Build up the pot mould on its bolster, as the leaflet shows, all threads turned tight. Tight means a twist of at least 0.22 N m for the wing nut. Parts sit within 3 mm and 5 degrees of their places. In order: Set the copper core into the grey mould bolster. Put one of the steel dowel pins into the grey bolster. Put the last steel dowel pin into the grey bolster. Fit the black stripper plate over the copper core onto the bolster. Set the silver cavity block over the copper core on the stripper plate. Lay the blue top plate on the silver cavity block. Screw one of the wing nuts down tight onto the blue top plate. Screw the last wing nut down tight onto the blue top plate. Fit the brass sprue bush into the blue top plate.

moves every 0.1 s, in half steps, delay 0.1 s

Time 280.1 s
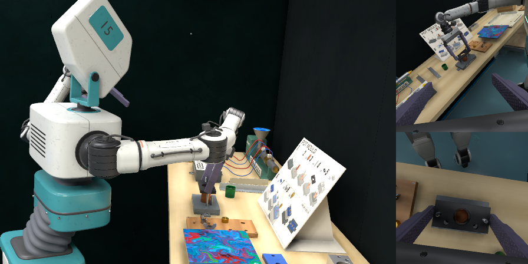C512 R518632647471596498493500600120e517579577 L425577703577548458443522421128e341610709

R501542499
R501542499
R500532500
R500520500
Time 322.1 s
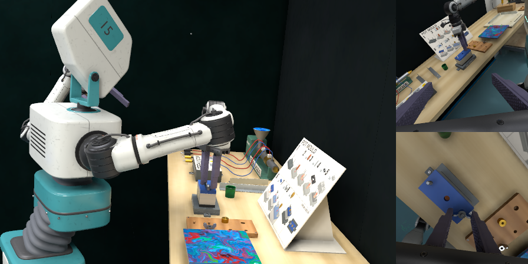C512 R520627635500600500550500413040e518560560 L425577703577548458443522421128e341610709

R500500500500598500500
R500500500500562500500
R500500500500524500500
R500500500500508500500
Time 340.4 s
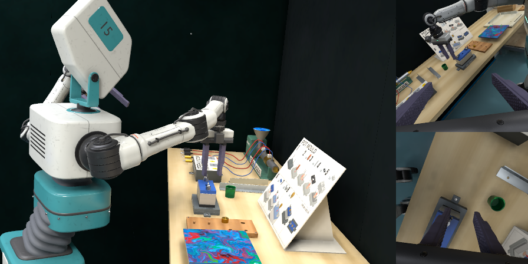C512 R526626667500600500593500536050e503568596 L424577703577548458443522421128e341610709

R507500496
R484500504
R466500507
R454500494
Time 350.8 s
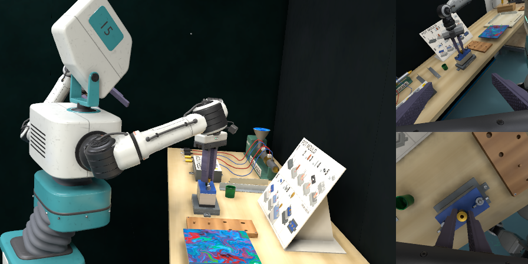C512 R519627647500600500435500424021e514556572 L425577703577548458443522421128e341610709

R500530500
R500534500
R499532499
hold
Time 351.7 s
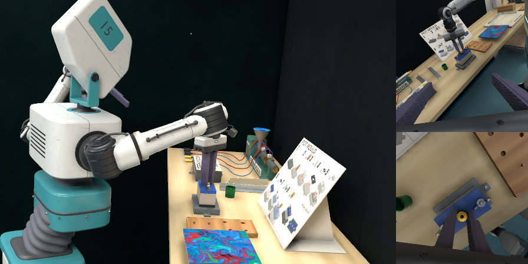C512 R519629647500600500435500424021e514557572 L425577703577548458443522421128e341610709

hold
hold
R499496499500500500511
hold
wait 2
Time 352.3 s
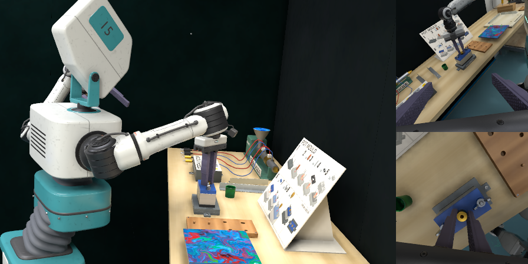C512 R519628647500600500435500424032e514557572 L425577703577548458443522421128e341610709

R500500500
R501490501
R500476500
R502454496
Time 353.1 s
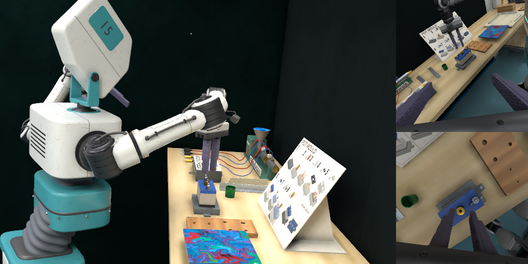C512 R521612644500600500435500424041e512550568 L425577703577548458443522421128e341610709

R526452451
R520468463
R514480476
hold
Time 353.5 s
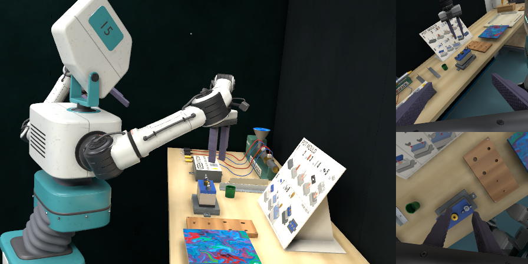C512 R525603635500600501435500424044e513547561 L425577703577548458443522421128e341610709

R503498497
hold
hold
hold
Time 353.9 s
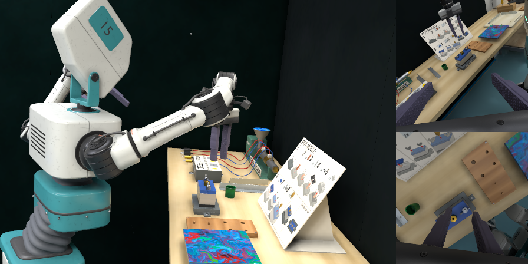C512 R526602634500600500435500424044e513547561 L425577703577548458443522421128e341610709

hold
hold
hold
hold
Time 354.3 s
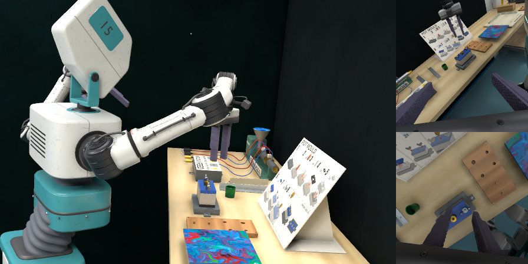C512 R526602634500600500435500424044e513547561 L425577703577548458443522421128e341610709

hold
hold
hold
hold
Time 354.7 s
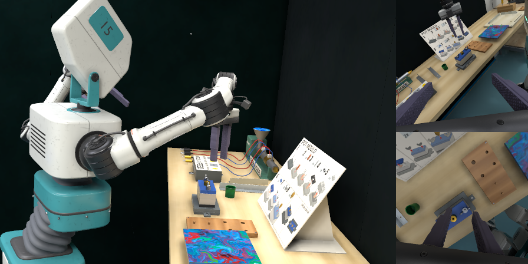C512 R526602634500600500435500424044e513547561 L425577703577548458443522421128e341610709

done
